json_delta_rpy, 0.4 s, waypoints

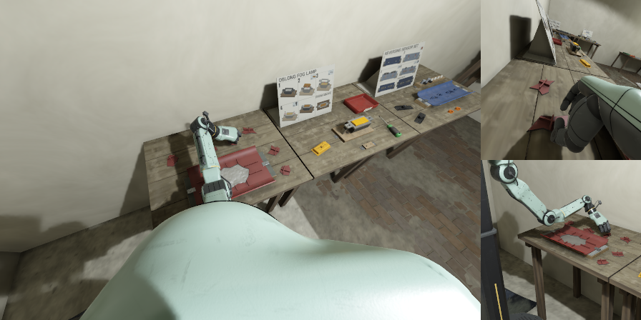R 723 -157 35, 29 -15 -94, -28 -96 7, 9, tips 22 36 128, 24 75 130, 8 52 89, -14 49 79. Camera 97 -21 781, 52 -16 -84, -30 -96 0

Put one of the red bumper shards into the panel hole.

{"arm": {"position": {"x": -0.1, "y": 0.5, "z": -36.2}, "rotation": {"roll": 0.5, "pitch": -0.1, "yaw": 0.0}, "thumb": {"thumb_x": 0.1, "thumb_y": 0.3, "thumb_z": 0.7}, "index": {"index_x": 0.2, "index_y": 1.7, "index_z": 0.6}, "middle": {"middle_x": 0.0, "middle_y": 0.0, "middle_z": 0.9}, "ring": {"ring_x": 0.0, "ring_y": 0.0, "ring_z": 0.9}}}
